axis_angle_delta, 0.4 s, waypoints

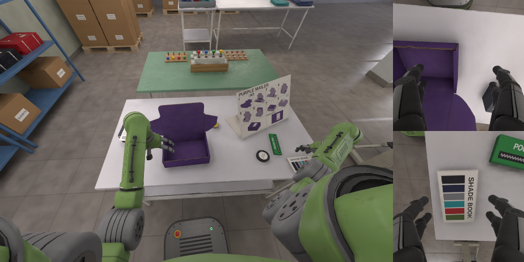R 366 -651 52, 1 1 -100, 100 0 1, 114, tips 19 -65 147, 18 65 146, -18 65 146, -18 -65 146. L 479 138 146, 15 -7 -99, 1 100 -7, 126, tips 18 74 147, 18 -74 147, -18 -74 147, -18 74 147. Base. Head -7 53. Camera 106 -11 772, 60 -7 -80, -12 -99 0

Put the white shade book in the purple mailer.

right position: 0.2 0.4 -3.9; rotation: -0.36 0.00 0.93 0.4; gripper: 10.2; thumb: 0.0 0.4 0.1; index: 0.0 -0.5 0.1; middle: 0.0 -0.5 0.1; ring: 0.0 0.5 0.1
left position: 0.0 0.0 0.0; rotation: -0.71 0.70 0.05 0.1; gripper: 12.6; thumb: 0.0 0.0 0.0; index: 0.0 0.1 0.0; middle: 0.0 0.1 0.0; ring: 0.0 0.0 0.0
base: 0.0 0.0 0.0
